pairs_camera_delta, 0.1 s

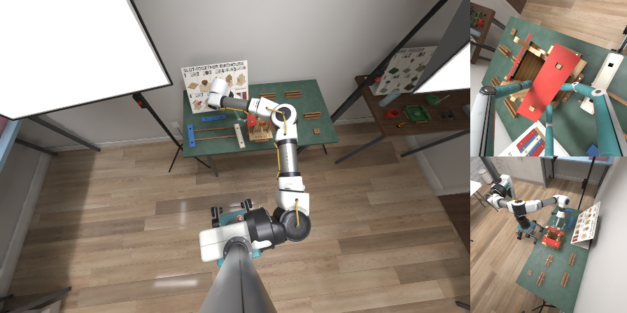R 87 -268 1019, 58 24 78, -81 31 50, 58, tips 0 -45 199, 27 17 199, -25 16 199. Base. Camera 997, 0 -36 -93

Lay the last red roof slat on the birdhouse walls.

position x=+1 y=+0 z=+1 rotation rx=+1.2 ry=-0.1 rz=-0.8 grip=-15 thumb thumb_x=+0 thumb_y=+16 thumb_z=-2 index index_x=-1 index_y=-9 index_z=-2 middle middle_x=+1 middle_y=-11 middle_z=-2 | base forward=+0 left=+0 turn_left=+0.0
